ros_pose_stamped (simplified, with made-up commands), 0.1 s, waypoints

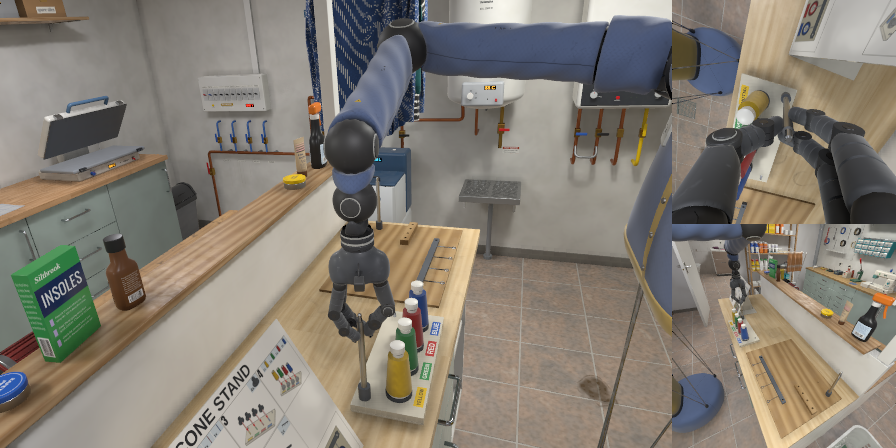R 626 73 1056, 0 0 -100, 97 26 0, 0, tips 0 -11 176, 15 15 178, -15 2 176. Base. Camera 376 784 1600, 35 -85 -39, -94 -35 -7
pose: {position: {x: 0.6259, y: 0.0732, z: 1.0564}, orientation: {x: -0.609, y: -0.793, z: 0.001, w: 0.000}}
gripper: {position: 0.0000}
thumb: {thumb_x: 0.0000, thumb_y: -0.0105, thumb_z: 0.1758}
index: {index_x: 0.0152, index_y: 0.0147, index_z: 0.1779}
middle: {middle_x: -0.0152, middle_y: 0.0025, middle_z: 0.1757}
base: {forward: 0.0000, left: 0.0000, turn_left: 0.000}

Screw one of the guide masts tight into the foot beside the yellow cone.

pose: {position: {x: 0.6263, y: 0.0735, z: 1.0554}, orientation: {x: -0.607, y: -0.794, z: 0.001, w: -0.001}}
thumb: {thumb_x: 0.0000, thumb_y: -0.0104, thumb_z: 0.1768}
index: {index_x: 0.0152, index_y: 0.0147, index_z: 0.1789}
middle: {middle_x: -0.0152, middle_y: 0.0014, middle_z: 0.1758}
base: {forward: 0.0000, left: 0.0001, turn_left: 0.000}
